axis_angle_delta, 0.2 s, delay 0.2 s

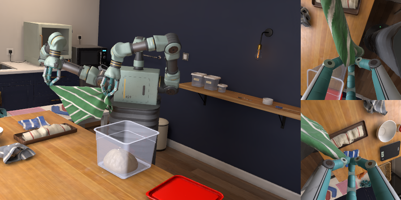R 341 -466 1194, 13 -14 -98, 1 -99 14, 0, tips 0 -9 146, 4 1 143, -6 6 145. L 371 -133 1176, 8 -20 -98, -99 -10 -6, 3, tips 0 11 145, 8 -4 144, -8 -3 144. Base. Camera 1949 178 1579, -97 -5 -25, -7 99 9

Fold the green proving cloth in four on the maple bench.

right position: -1.0 0.8 0.6; rotation: -0.54 -0.84 0.08 0.6; thumb: 0.0 0.9 -0.5; index: -0.7 -0.3 -0.4; middle: 0.9 -0.8 -0.6
left position: -1.0 0.8 0.4; rotation: -0.55 -0.84 -0.03 0.7; gripper: 0.0; thumb: 0.0 -0.8 -0.4; index: -0.9 0.5 -0.6; middle: 0.9 0.4 -0.6
base: -3.9 6.5 -10.0
